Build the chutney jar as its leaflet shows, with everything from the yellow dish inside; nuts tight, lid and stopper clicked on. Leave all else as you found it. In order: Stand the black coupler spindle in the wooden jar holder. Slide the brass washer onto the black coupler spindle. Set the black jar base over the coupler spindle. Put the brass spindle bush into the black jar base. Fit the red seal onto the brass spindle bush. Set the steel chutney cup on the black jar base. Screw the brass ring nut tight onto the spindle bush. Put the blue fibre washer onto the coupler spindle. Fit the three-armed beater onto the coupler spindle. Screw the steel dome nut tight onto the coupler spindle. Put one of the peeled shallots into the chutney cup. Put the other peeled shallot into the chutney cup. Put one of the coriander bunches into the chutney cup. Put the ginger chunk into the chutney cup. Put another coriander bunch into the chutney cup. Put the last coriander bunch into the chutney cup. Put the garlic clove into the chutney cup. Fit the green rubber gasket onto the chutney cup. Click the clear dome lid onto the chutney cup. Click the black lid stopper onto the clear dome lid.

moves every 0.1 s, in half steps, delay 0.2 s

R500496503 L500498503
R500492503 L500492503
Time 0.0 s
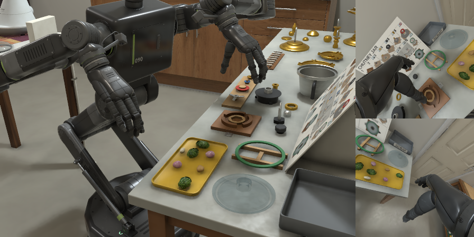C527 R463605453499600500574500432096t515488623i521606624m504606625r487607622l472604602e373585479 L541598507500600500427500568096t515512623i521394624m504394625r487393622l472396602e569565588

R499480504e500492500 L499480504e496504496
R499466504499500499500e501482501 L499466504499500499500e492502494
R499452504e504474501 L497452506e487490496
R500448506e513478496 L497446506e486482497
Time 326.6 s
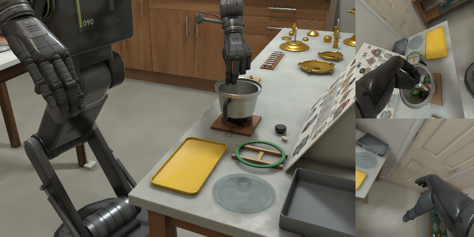C527 R444566403500600500576500435096t515488623i521606624m504606625r487607622l472604602e356552427 L536607522499600500493500600000t515459624i524450625m506449625r490460566l479461559e537550623

L504498499500498500500t500499500i500499500m500499500l501500499
L510496496500492500500t500508501i501490502m500491501r500500501l500500501
L518492487500484500500t500516500i501484501m501485500r500500502l500500502
L528488480500474500500t500519500i501481500m500480500
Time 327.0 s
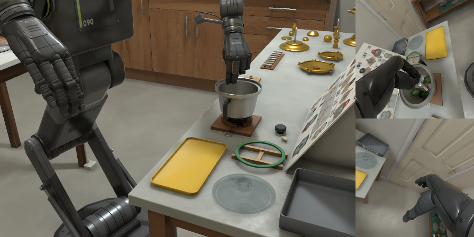C527 R444566403500600500576500435096t515488623i521606624m504606625r487607622l472604602e356552427 L537607521499600500493500600000t515459624i524449625m507449625r491460563l479461557e537550623

L537484475500466500500i499486499r500500502l500500502
L542484472500462500500
L544486467499462499500
L544488467499462499500
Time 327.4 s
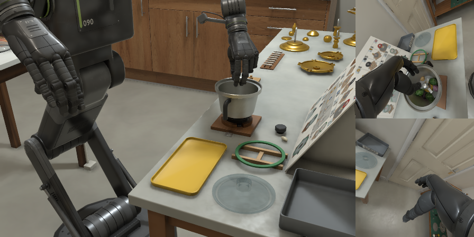C527 R444566403500600499576500435096t515488623i521606624m504606625r487607622l472604602e356552427 L543605517499600500474500596033t515477624i524430626m507429625r491460565l479461559e539551618

L544490470500462500500
L544492470500462500500
L544496470501462499500
L544498470501462499500
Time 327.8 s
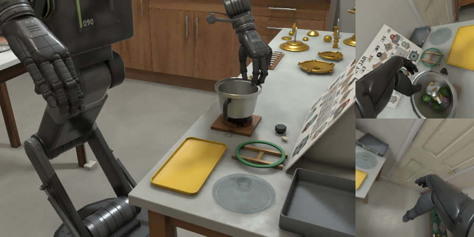C527 R444566403500600500576500435096t515488623i521606624m504606625r487607622l472604602e356552427 L552603511499600499449500586036t515479624i523428626m507428625r491460566l479461560e542553610

L544500470500462500500e513504451
L544504470499462499500e511504449
L542510472500462497500
L540516472501462499500
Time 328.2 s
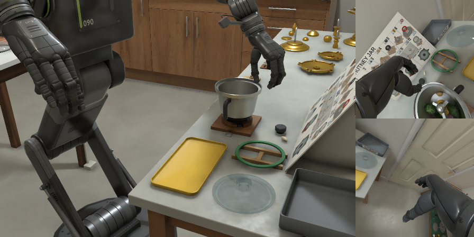C527 R444566403499600500576500435096t515488623i521606624m504606625r487607622l472604602e356552427 L560603505499600500430500571036t515479624i523428626m507428625r491460566l479461560e544554603

L538522473500462500500
L535530476500462500500
L530538482500460497500
L523544486500462497500
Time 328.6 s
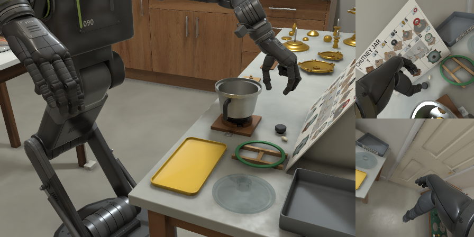C527 R444566403499600500576500435096t515488623i521606624m504606625r487607622l472604602e356552427 L569607498499600500412500547036t515479624i523428626m507428625r491460566l479461560e546557589

L514548492500462500500
L508550494500462500500
L504550499500464500500e492522460
L501546501501466499500
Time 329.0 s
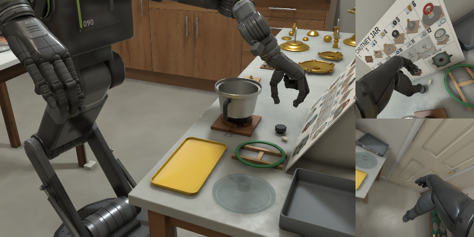C527 R444566403500600500576500435096t515488623i521606624m504606625r487607622l472604602e356552427 L574616495499600500402500521036t515479624i523428626m507428625r491460566l479461560e544563579

L500538503501472499500
L499526501500480500500
L500514503
L500504503500496500500
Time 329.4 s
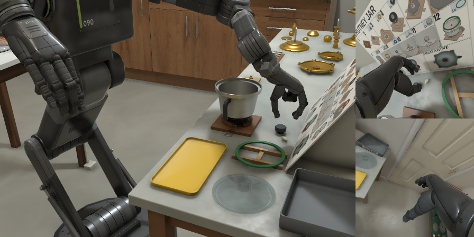C527 R444566403500600500576500435096t515488623i521606624m504606625r487607622l472604602e356552427 L574625495500600500400500500036t515479624i523428626m507428625r491460566l479461560e543567573

hold
hold
L500498503
hold
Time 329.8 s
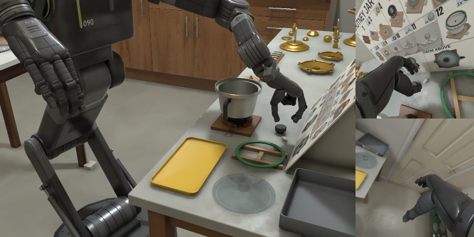C527 R444566403500600500576500435096t515488623i521606624m504606625r487607622l472604602e356552427 L574627495500600500400500496036t515479624i523428626m507428625r491460566l479461560e542567573

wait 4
L500502503499494499500t500495500i500506500m500505500
L499508501499486499500
L497516500500478500500t500495500m500505500
L499520499500472500500i500502499m500501499
L499522499500468500500t501493499i500504499m500503499r499499498l500500498
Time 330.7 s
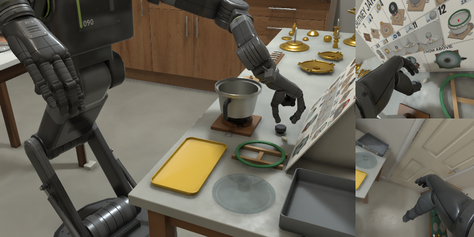C527 R444566403500600500576500435096t515488623i521606624m504606625r487607622l472604602e356552427 L574628495500600500400500490027t515475624i523433626m507432625r491460566l479461560e542568572

L500524500500468500500t500501500i501500500m500501500r499500500l500500499
L499530501500474500500t500497499i500502500m500502500r500500499
L499536501500482500500t499502501i500498501m500499501r500500501l500500501
L499538501e489512483
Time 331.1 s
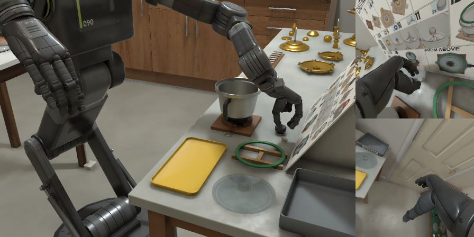C527 R444566403500600500576500435096t515488623i521606624m504606625r487607622l472604602e356552427 L574634494500600500405500468022t515472624i524435625m507434625r490460565l479461559e539572564

L500536503t500502501i500498500e492510489
L501528501e494508494
L499518501
hold
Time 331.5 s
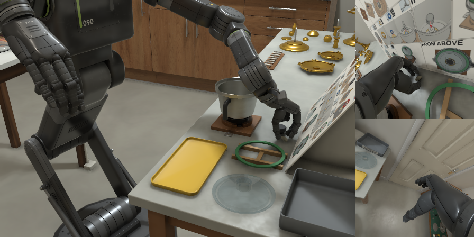C527 R444566403500600500576500435096t515488623i521606624m504606625r487607622l472604602e356552427 L574641494500600500407500464024t515473625i523434625m507434625r490460566l478461560e537575561

L500500503
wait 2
Lt500497500i500502500m500503500
Lt500494500i500505500m500505500
Lm500505500
Lt500494500i500505500m500505500
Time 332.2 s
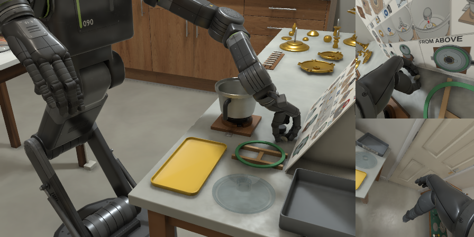C527 R444566403500600500576500435096t515488623i521606624m504606625r487607622l472604602e356552427 L574642494500600500407500464022t515472625i524435625m507435625r490460566l478461560e537575561

Lt500494500i500505500m500505500
Lt500493499i500505500m500505500
Lt500492499i500505500m500506500
Lt500497499i500505500m500501500
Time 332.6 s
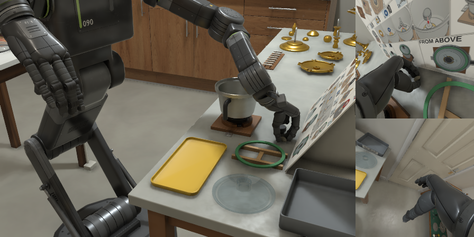C527 R444566403500600500576500435096t515488623i521606624m504606625r487607622l472604602e356552427 L574642494500600500407500464012t515468625i524441625m507441626r490460566l478461560e537575561

Lt501493498i500502499m500502498
Lt501489496i499503498m499504497r500500498l501500498
Lt501486496i499503498r500500497
L500500503i499504498m499505498l501499497
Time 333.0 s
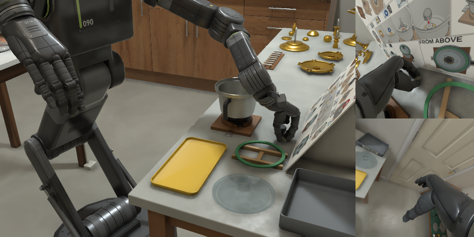C527 R444566403500600500576500435096t515488623i521606624m504606625r487607622l472604602e356552427 L574642494500600500407500464008t515466625i524443626m507443625r490460566l478461560e537575561

Lt501488497i499505498r500500497
Lr500500497l501500498
Ll500500498
Lr500500497l500500498
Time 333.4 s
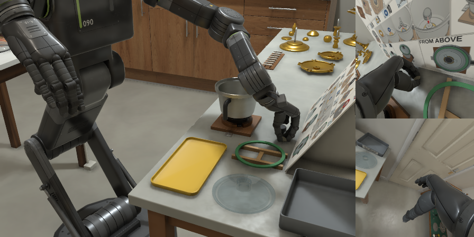C527 R444566403500600500576500435096t515488623i521606624m504606625r487607622l472604602e356552427 L574642494500600500407500464007t515465625i524442625m506443625r490460562l479460556e537575561

L500492503
L500476503r500499497l500499498
L500448503499502499500
L499416504499508499500
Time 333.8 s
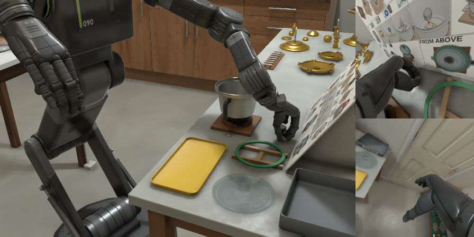C527 R444566403500600500576500435096t515488623i521606624m504606625r487607622l472604602e356552427 L574641494500600500407500464007t515464625i524442625m506443625r490460559l479460554e537575562

L493396510500514500500r500499498l500499498
L484388518501518501500e528448540
L470392530501520501500e525452551
L458398542500522500500t501489496r499499499e523454562
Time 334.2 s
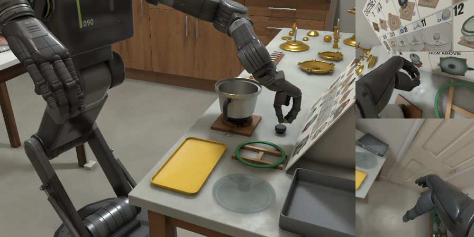C527 R444566403500600500576500435096t515488623i521606624m504606625r487607622l472604602e356552427 L572622495500600500404500472007t515464625i524442625m506443625r490458557l478458551e542567568

L442418555499522501500e517466568
L432434568500522503500e511474574
L422460575501522501500e504488575
L418480579501522501500e499492578
